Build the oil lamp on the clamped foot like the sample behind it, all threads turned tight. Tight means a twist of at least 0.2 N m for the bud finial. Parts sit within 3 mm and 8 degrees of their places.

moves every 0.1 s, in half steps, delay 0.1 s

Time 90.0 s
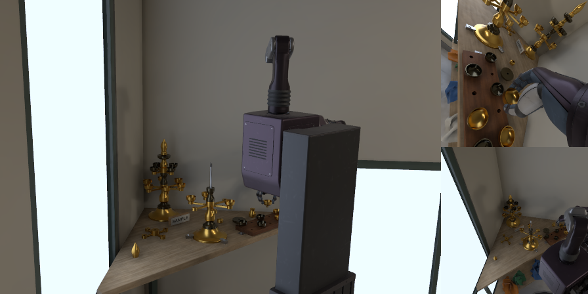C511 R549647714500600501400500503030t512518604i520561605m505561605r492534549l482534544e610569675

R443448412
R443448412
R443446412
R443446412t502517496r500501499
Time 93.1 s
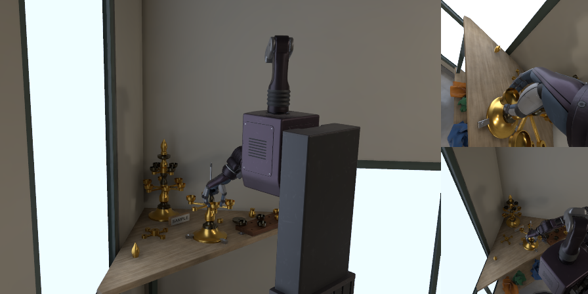C511 R496635658500600501400500504030t512518604i520561605m505561605r492535547l482535543e580581685

hold
hold
R501504498
R501508498t502513497i499493499m500493498r500501500
R501508498t500504500i500498500m500498500
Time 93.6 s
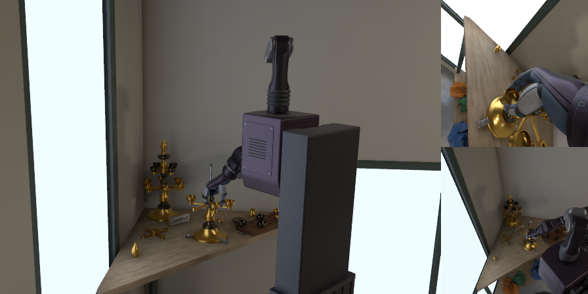C511 R497636658500600501400500504030t512518604i520561605m505561605r492535547l482535543e580581685

R499504497t500499500i500501500m500501500r500499500
Rt500497500i500503500m500503500r500499500
Rt500496500i500505500m500505500
Rt500491500i500509500m500509500r500500503l500498502
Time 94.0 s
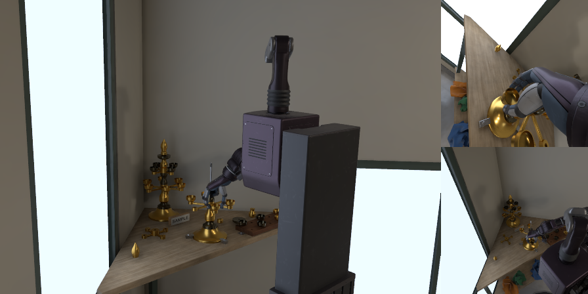C511 R497637658500600501400500504037t512515604i520564605m505564605r492535547l482535543e580582685

Rt500493500i500506500m500506500r500499503l500498505
Rt500496500r500499506l500500504
Rl500500502
R499484497l500500501
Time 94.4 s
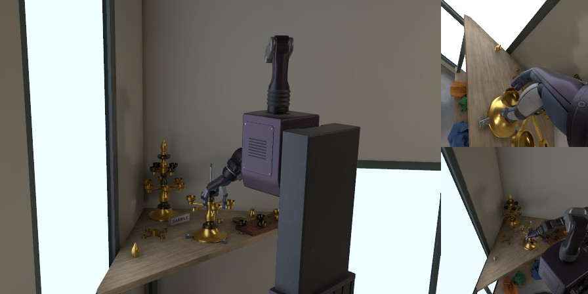C511 R497637658500600501400500504049t512508604i520570605m505570605r492534552l482534547e580582685

R499456497r499500502l501499503
R506440502
R518442508
R544464518500502500500r500500501
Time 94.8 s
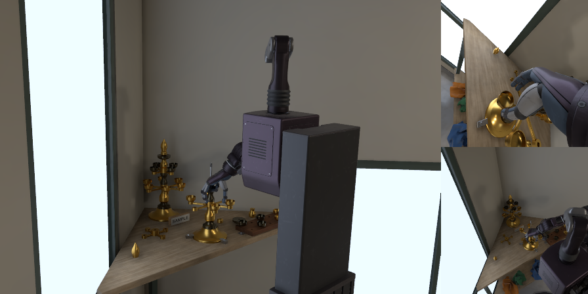C511 R498629658500600501400500504049t512508604i520570605m505570605r491534555l482533550e582577686

R574492531500504500500
R596512540500504500500
R605518544498504499500
R605520545498504499500
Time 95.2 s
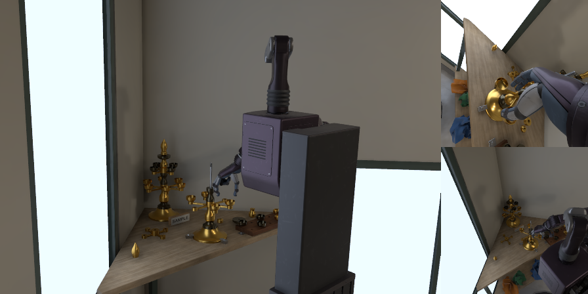C511 R515628666500600500400500506049t512508604i520570605m505570605r491534556l482533550e602570680

R602520546501506498500
R600520546501506498500
R601522548500506500500
R599526554500506500500
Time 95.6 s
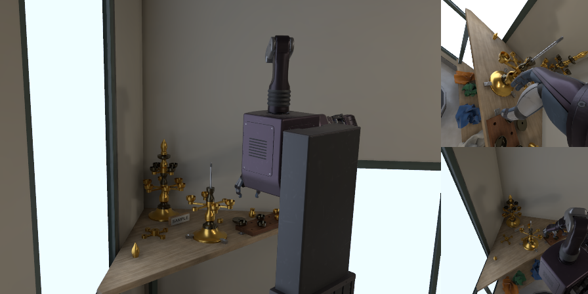C511 R533631674500600500400500509049t512508604i520570605m505570605r491534556l482533550e619562668

R594530560500506500500
R583536567501508498500
R575542576501508498500e511498489
R563546582500510500500e498510504
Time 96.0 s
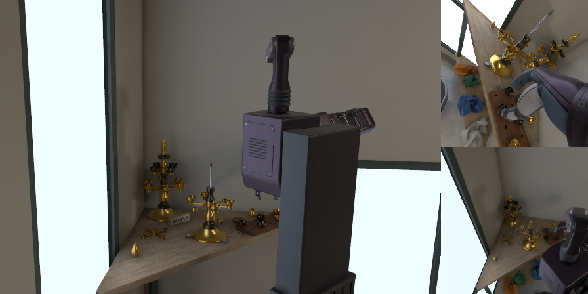C511 R553639688500600500401500515049t512508604i520570605m505570605r491534556l482533550e625558662

R555548588500510500500e487520516
R547552586500510500500
R541554580501510498500
R531552562503512499500
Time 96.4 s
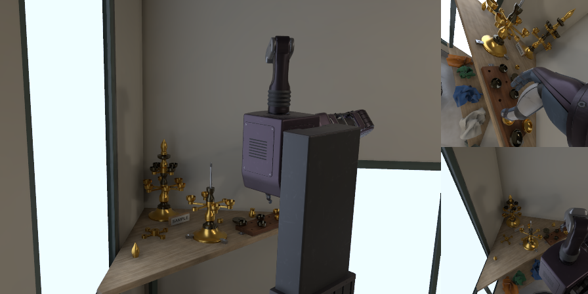C511 R562648703500600499402500521049t512508604i520570605m505570605r491534556l482533550e621562666

R517550537502514501500
R505538513502510501500
R501520503
R498504499501502498500
